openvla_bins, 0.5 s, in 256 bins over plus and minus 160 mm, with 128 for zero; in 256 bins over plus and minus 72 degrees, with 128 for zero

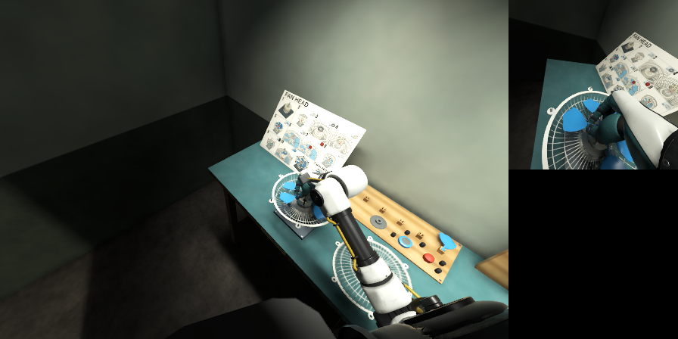R 148 85 713, -29 67 68, -10 -73 68, 0, tips 15 39 124, 16 53 126, 6 44 65, -10 41 58, -20 38 54. Base. Head -15 46. Camera 708, 0 -69 -72

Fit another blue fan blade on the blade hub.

129 131 132 128 128 128 0 128 128 128 128 128 128 128 128 128 128 128 128 128 128 128 128 128 128 128 128
